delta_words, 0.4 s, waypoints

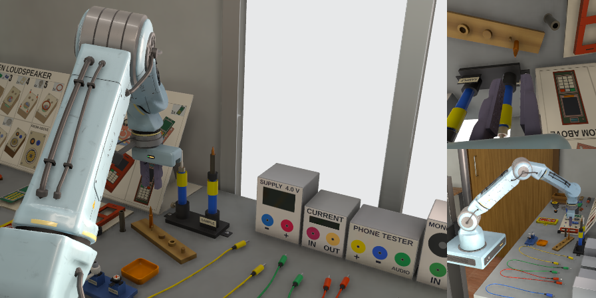R -162 444 984, -1 100 0, -91 0 42, 21. Camera 568, 1 35 94, 100 -2 0

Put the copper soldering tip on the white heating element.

R left 3 down 64 near 7 ccw 4
